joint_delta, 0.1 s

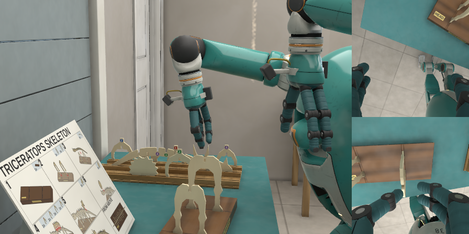R joints 119 53 -74 106 -66 92 16, 414 -50 210, -19 4 -98, -43 -90 5, 22, tips 0 -20 145, 12 19 146, -12 19 146. L joints 106 107 -45 134 -54 102 -30, 312 298 299, -1 -1 -100, 0 -100 1, 126, tips 0 75 145, 12 -74 147, -12 -74 147. Torso joints 392. Base. Camera 689 1082 485, -18 -97 -18, -98 18 0

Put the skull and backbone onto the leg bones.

R486579501546496505461501t500500500i500501500m500501500 L496500497502497496499500 T502 B500500500
